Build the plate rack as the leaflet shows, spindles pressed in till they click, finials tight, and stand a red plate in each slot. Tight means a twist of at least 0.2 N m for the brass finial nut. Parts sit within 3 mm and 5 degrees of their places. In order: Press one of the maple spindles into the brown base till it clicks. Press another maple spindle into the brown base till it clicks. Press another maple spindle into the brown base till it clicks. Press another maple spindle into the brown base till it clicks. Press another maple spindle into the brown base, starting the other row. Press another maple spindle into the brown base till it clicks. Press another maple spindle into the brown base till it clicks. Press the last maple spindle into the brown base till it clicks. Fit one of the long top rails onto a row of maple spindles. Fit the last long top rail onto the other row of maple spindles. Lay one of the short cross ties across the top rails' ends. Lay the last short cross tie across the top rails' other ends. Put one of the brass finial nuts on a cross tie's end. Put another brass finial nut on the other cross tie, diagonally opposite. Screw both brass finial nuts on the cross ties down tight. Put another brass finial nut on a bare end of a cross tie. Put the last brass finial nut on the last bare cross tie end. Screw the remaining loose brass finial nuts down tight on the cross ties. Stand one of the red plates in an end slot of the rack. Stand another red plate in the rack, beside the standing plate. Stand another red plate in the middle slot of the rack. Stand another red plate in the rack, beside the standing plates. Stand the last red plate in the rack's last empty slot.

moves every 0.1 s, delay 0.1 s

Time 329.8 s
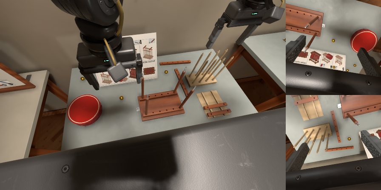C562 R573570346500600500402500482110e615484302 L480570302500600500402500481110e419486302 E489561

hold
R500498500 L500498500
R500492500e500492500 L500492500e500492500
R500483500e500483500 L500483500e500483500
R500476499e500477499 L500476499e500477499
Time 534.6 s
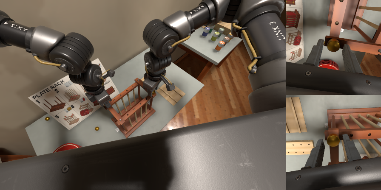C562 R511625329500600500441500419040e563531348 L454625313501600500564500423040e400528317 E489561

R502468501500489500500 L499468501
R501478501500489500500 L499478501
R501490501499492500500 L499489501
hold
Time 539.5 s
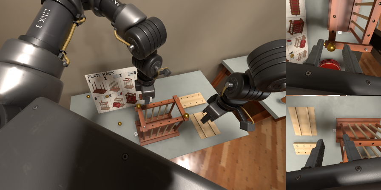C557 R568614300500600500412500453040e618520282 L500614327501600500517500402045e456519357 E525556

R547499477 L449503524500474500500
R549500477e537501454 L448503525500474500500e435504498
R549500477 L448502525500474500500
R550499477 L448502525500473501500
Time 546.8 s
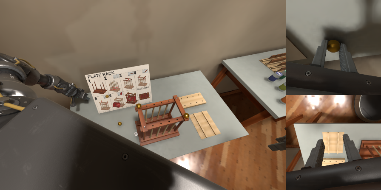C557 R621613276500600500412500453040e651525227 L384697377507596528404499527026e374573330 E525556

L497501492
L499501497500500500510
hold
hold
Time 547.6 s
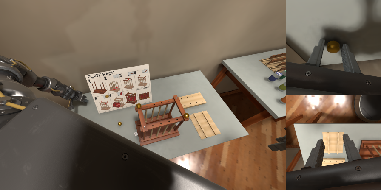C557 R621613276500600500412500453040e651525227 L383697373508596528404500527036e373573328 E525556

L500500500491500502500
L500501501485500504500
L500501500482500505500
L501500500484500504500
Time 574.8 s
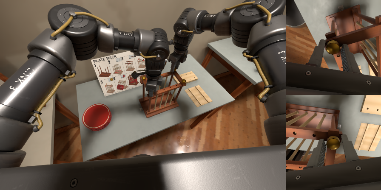C557 R549629391501600500567500574035e575537340 L510629346500600501507499600034e456538328 E496556

R500500500500442501500e501500500 L500500500500442500500e500500500
R500500500500442500500 L500500500500442500500e500500500
R500500500500444500500 L500500499500444500500
R499499500500455500500 L500500499500455499500e498507501
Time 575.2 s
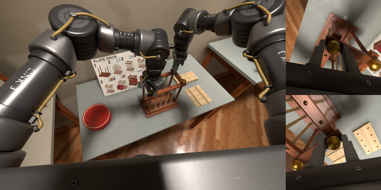C557 R549630391500600500492500600035e575536339 L510630346500600501432499574034e456539328 E496556

R499499499500469500500 L499500500500469499500
R499499500500484500500 L499499500500484500500
R500500500 L500500500500494500500
R501501500500499500500 L501500500
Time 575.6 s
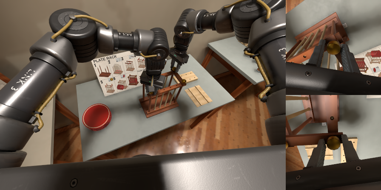C557 R549629391500600500447500585035e574533339 L510629346500600500406500534034e455541328 E496556

R501500499500500500466 L500500500500500500466
hold
hold
R499500500
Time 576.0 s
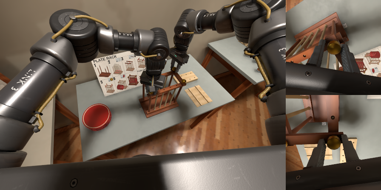C557 R549629391500600500446500584029e573533339 L510629346500600500406500533033e455541328 E496556

hold
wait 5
L501500498
hold
hold
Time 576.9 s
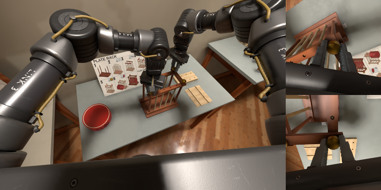C557 R549629391501600500446500584025e573533339 L510629346500600501406500533026e455541328 E496556

R500500499500522500500 L501500498500523500500
R500500499500545500500 L501500498499545500500
R500500499500556500500 L501500498499556500500e505484497
R500500500500557500500 L500500498500557500500
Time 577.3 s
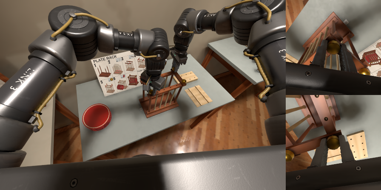C557 R549629391501600500483500599025e574534339 L510629346500600500425500567026e456539328 E496556

R500500500500558500500 L500500498500558500500
R500500500500558500500 L500500499500558500500
R500500500500558500500 L500500499500558500500
R500500500500557500500e502507500 L500500499500557500500
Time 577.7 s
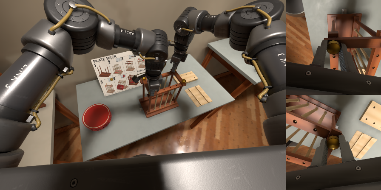C557 R549629391500600500560500580025e576540340 L510629346500600500498500600026e457533327 E496556

R500500500500557500500e501502500 L500500499500557501500
R500500500500557499500e500500500 L500500499500557501500e502497499
R500500500500557499500e501500501 L500500499500557500500
R500500500500557499500e500499500 L500500500500556500500e498502501
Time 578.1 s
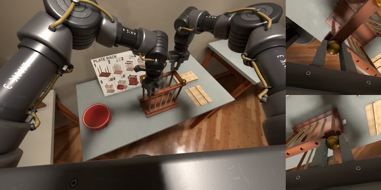C557 R548629391500600500599500512025e576541340 L510629346500600500571500570026e460529325 E496556

R500500500500558499500 L500500500500557500500e498503501
R500500500500558499500e499500500 L500500500500557500500e498502501
R500500500500557499500e499497500 L501500500500557500500e500499500
R501500500500557499500 L501499500500557500500e500500500
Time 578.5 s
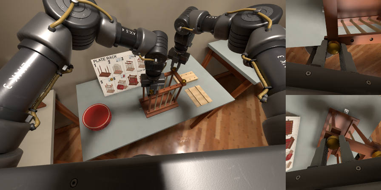C557 R549629391500600500577500436025e577542340 L510630346500600500600500497026e459530325 E496556

R501500500500557500500e499501500 L501499500500557500500e499500500
R501500500500557500500e499498500 L501499500500557500500e500500500
R501500500500557500500e497497500 L501499500500557500500e500500500
R501500500500557500500 L501499500500557500500e500500500
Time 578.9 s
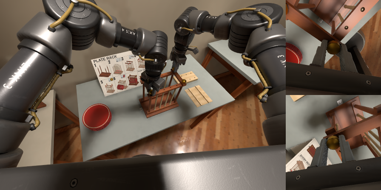C557 R549629391500600500507500400025e577542340 L510630346500600500567500426026e459529325 E496556

R501499500500557500500e499500500 L501499500500558500500e500500500
R501499500500557500500e498498500 L502499499500557500500e500501500
R501499499500557500500e498499500 L502499499500557500500e502499499
R501499499500557500500e499500500 L502499499500557500500e502498499
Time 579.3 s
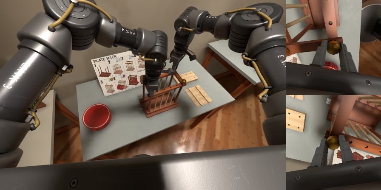C557 R549629391500600500432500427025e577541340 L510629346500600500492500400026e459529325 E496556

R501499499500557500500e498499500 L502499499500557500500e500500500
R500499499500555500500 L502499499500555500500
R500499499500545500500e499502500 L502499499500545500500
R500499499500531500510 L501499498500531500510
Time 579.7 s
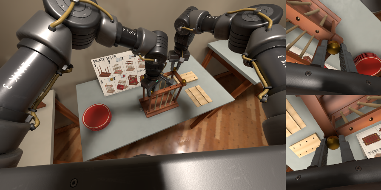C557 R549629391500600500400500496025e577542340 L510630346500600500424500435026e460529325 E496556

R500499499500516500500 L501499498500516500508
hold
hold
R500500500500496500500 L499500500500496500500
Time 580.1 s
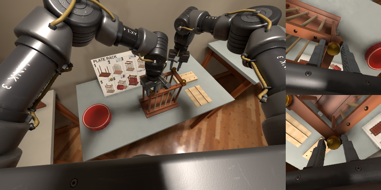C557 R549629391500600500401500517035e577543340 L510630346500600500412500452034e461527324 E496556

R500500500500477500500 L500500501500477500500
R500500500500456500500 L500500501500456500500
R500500500500444500500 L500500500500445500500
R500500500500442500500 L500500499500442500500
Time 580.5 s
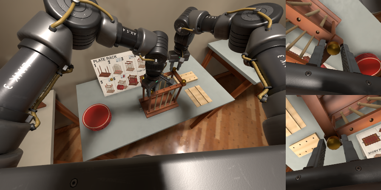C557 R549630391500600500403500476035e577541340 L510630346500600500438500421034e460529325 E496556

R499499499500442500500e495485499 L500500499500442500500
R499500499500443500500e496489499 L500500500500443500500
R500499500500443500500e498496500 L499500500500443500500
R501500500500443500500e500499500 L500500500501443500500
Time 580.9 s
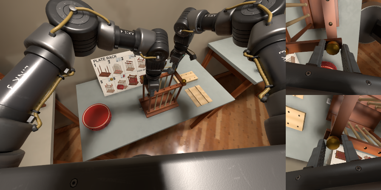C557 R548629391500600500451500413035e575536340 L510629346500600500515500401034e457535327 E496556

R501500500500443500500e499500500 L500500500500443500500e498507502
R500500499500443500500e499502500 L500500500500443500500e501499500
R500499500500442500500e500501500 L500499500500442500500e500498500
R500500500500442500500e500500500 L500500499500442500500e500500500
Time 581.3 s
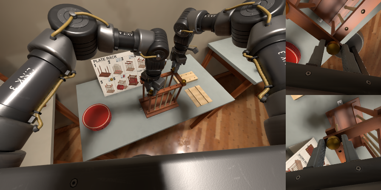C557 R549629391500600500530500405035e575537339 L510629346500600500582500443034e456538328 E496556

R500500500500442500500e500499500 L500500499500442500500e499499500
R500500500500443500500e500499500 L500500500500443500500e500500500
R500500500500442500500 L500500500500443500500e500500500
R500499500500442500500e500498500 L500500500500442500500e499501500
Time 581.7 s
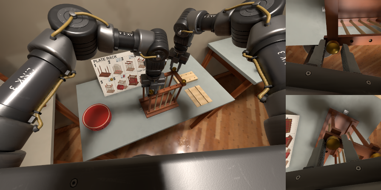C557 R549630391500600500590500457035e575537340 L510630346500600500598500522034e456539328 E496556

R499499500500443501500e502502500 L500500499500442500500e502499499
R500500499500443501500e502504500 L500500499500442500500e500498500
R500500500500443500500 L500499500500443500500e500500500
R500500500500442500500e499499500 L500499500500442500500e500499500
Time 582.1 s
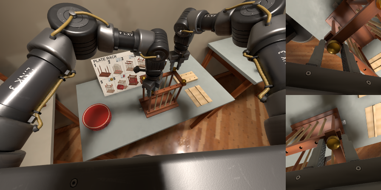C557 R549629391500600500593500536035e575536340 L510629346500600500551500586034e456538328 E496556

R499499500500442500500e501502500 L499500500500442500500e501501500
R500500499500443500500e502504500 L499500500500443500500e501500500
R500499500500442500500 L500500500500442500500e500500500
R501500500500442500500e499498500 L500500499500443500500e500501500
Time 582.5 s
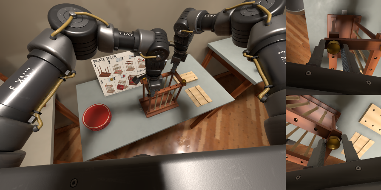C557 R549629391500600500537500593035e575536340 L510629346500600500472500596034e456538328 E496556

R500499500500442501500 L500500499500442500500e500500500
R500501499499445500500 L500500500500445500500e500501500
R499500500500456500500 L500500500500456500500
R499499500500469500500 L500500500500469499500
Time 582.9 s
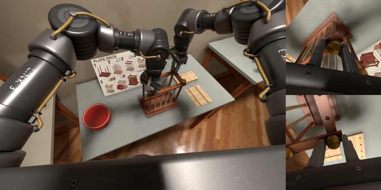C557 R549629391500600500460500592035e574534339 L510629346499600500412499548034e456538328 E496556

R500499500500484500500 L500500500500483499500
R500500499500494500500
hold
R500500500500500500466 L500499500500501500466
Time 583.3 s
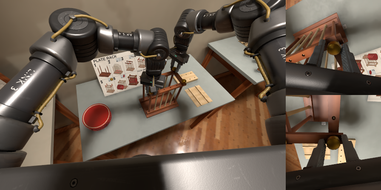C557 R549629391500600500442500581035e573532339 L510629346500600500404500528034e455540328 E496556

hold
L499500500500500500500
hold
hold
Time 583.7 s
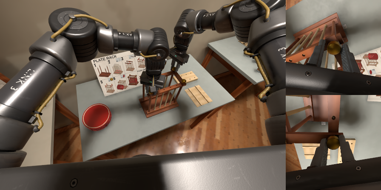C557 R549629391500600500442500581025e573532339 L510629346500600500404500528034e455540328 E496556

hold
hold
hold
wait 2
R500499499500523500500 L501499499500523500500
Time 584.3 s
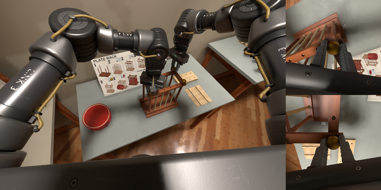C557 R549629391500600500442500581025e573532339 L510629346500600500404500528026e455540328 E496556

R500499499500545500500 L501499499500545500500e504488498
R500499499500556500500 L501499499500556500500
R500499500500557500500 L501499499500557500500e507482496
R500499500500558500500 L501499499500558500500
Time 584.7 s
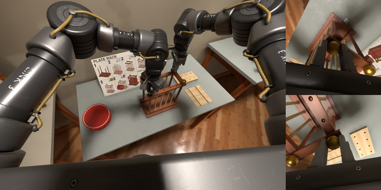C557 R549630391500600500498500600025e575535339 L510630346500600500436500577026e456537327 E496556

R500499500500558500500 L501499499500558500500
R500499500500557500500 L501499499500558500500
R500499500500557500500 L501499499500558500500e505491497
R500499500500557500500e501504500 L501499499500557500500
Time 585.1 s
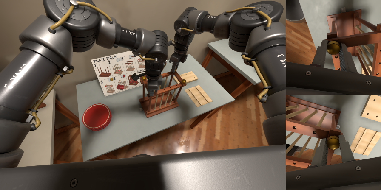C557 R549630391500600500571500570025e576541340 L510630346500600500513500599026e459531326 E496556

R500499500500557499500e500499500 L501499499500557500500e502497499
R500499500500557499500e499498500 L501499499500557500500e499503501
R500499500500558499500e500498500 L501499499500557500500
R500499500500557499500e499499500 L501499499500557500500e500499500
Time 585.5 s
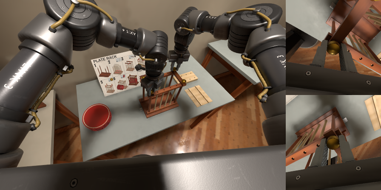C557 R549629391500600499600500496025e577542340 L510630346500600500581500559026e459530325 E496556

R500499500500557499500e499500500 L501499499500557500500e498501501
R500499500500557499500e499500500 L501499499500557500500e498500501
R501499500500557499500e499499500 L501499500500557500500e499499500
R501499500500557499500e498498500 L501499500500558500500e498502501
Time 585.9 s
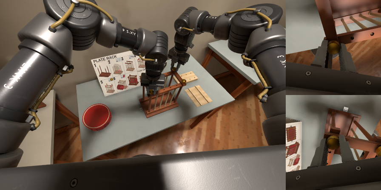C557 R549630391500600500566500425025e577542340 L510630346499600500598501482025e460530325 E496556

R501499500500557499500e498498500 L501499500500558500500
R501499500500557499500e498500500 L501499500500557500500e501497499
R501499500500558500500e498499500 L501499500500557500500e498502501
R501499500500557500500 L501499500500556500500
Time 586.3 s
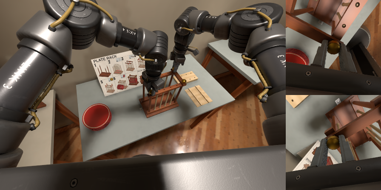C557 R549629391500600500491500400025e577541340 L510630346500600500554501416025e460529325 E496556

R501499500500557500500e499500500 L502499499500557500500e500500500
R501499499500557500500e498498500 L502499499500557500500e498503501
R501499499500557500500e500498500 L502499499500557500500
R500499499500557500500e499500500 L502499499499557500500e501498499
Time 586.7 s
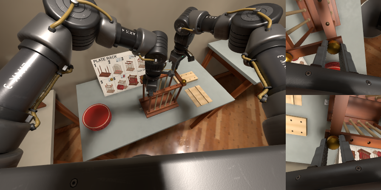C557 R549630391500600500422500437025e577542340 L510630346500600501477501403025e459530325 E496556

R500499499500555500500e497499500 L502499499499556500500e497505501
R500499499500545500500 L502499499500545500500
R500499499500532500510 L501499498500531500510
R500499499500517500500 L501499498500516500500
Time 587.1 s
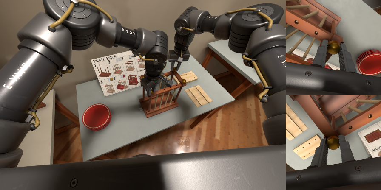C557 R549630391500600500400500502025e577542339 L510630346500600501420500440025e459530325 E496556

hold
R500500499 L500499500500501500500
R500500500500496500500 L499500501500496500500
R500500500500477500500 L499500501500477500500
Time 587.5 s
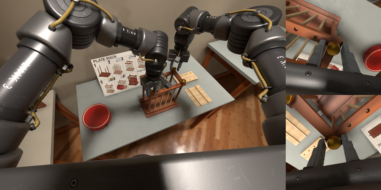C557 R549629391500600500401500511035e577543340 L510629346500600501415500448035e460529325 E496556

R500500500500456500500e496488499 L500500500500456500500
R500500500500444500500 L500500499500444500500
R500499499500441500500 L499500499500441500500
R499498500500441500500 L499499500500442500500
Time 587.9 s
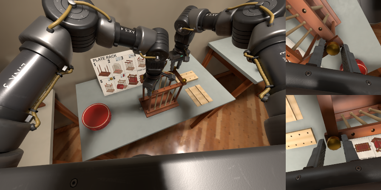C557 R549628391500600500412500452035e576537340 L510628346500600500460500408035e458531326 E496556

R499500500500442500500e495495501 L500500500500442500500
R500500500500442500500e498499501 L500500500500442500500e497508503
R501500499500442500500e500501501 L500500500500442500500e499505501
R501500499500442500500e501501500 L500501499500442500500e500501500
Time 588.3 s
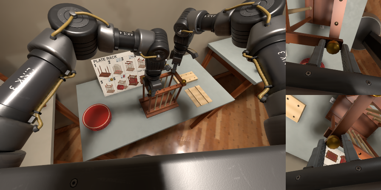C557 R549630391500600500476500403035e575537340 L510630346500600500541500409035e456538328 E496556

R500499500500442500500 L501500500501442500500e500501500
R499499500500442500500e499499500 L500499500501442500500e500499500
R499499500500441500500e501502500 L499500499500441500500e500499500
R500500500500442500500e502503500 L499500500500442500500e500500500
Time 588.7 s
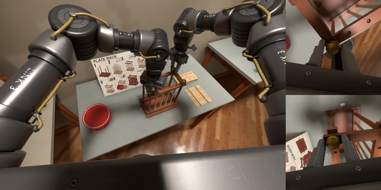C557 R548629391500600500555500417035e575536340 L510630346500600500595500468035e456539328 E496556

R501500500500442500500 L500500500500442500500e500500500
R500500500500442501500e500499500 L501499500500442500500e500500500
R500499500500442501500e501502500 L500499500500442500500e500499500
R500500499500443500500e501503500 L500500499500442500500e500499500
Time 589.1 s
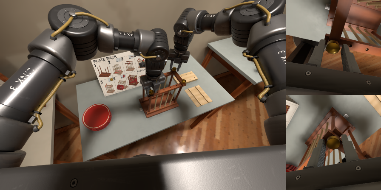C557 R549629391500600500599500484035e575536340 L510630346500600500588500548035e456539328 E496556

R500500500500442500500e500500500 L500500500500442500500e500501500
R500500500500441500500e500499500 L500500500500442500500e500499500
R500500500500442500500e500500500 L500500500500442500500e500500500
R500500500500442500500e501500500 L500500499500441500500e499500500
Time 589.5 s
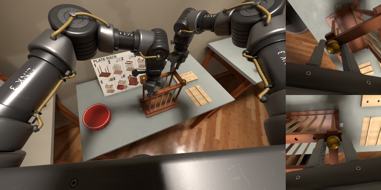C557 R549629391500600500579500561035e575537340 L510630346500600500525500597035e456539328 E496556

R500500500500444500500 L500500499500444500500e500500500
R500499500500455500500e500498500 L500500500500455500500e501497499
R499499499500468500500 L500500500500469500500
R500500499499484500500e502503500 L499500500500484500500
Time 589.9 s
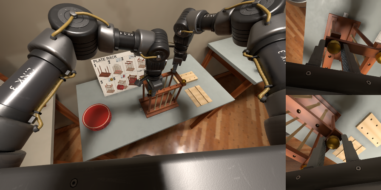C557 R549629391501600500521500598035e575536340 L510630346500600500456500590035e456538328 E496556

R500500500500494500500 L500499500500494500500
hold
R500500500500500500466 L500500499500500500466
hold
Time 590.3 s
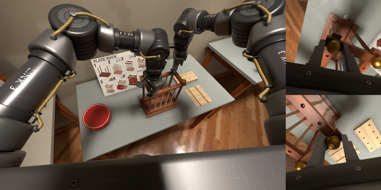C557 R549629391501600500511500599035e575536339 L510629346500600500447500585035e456539328 E496556

hold
hold
R500500500500504500500 L501500499500504500500
R500500500500523500500 L501500499500523500500
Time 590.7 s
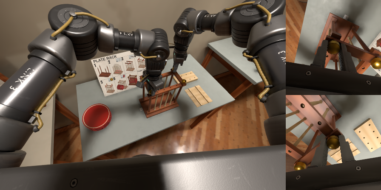C557 R549629391500600500511500599025e575536339 L510630346500600500447499585025e456539328 E496556

R500499500500543500500 L501500499500543500500
R500499500500554500500 L501500499500555500500e503484497
R500499500500556500500 L501500499500557500500
R500499500501557500500e503506500 L501500499500557500500
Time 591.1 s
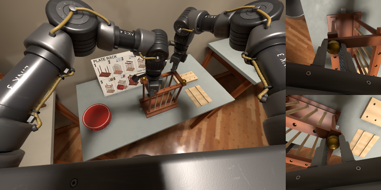C557 R549629391500600500566500576025e576540340 L510630346500600500505500600025e457535327 E496556

R500499500501557500500e501501499 L501500499500556500500
R500499500500557500500 L500499499500557500500
R500499500500557499500e499500500 L500499499500557500500e502498500
R500499500500557499500e499497501 L501499499500557501500
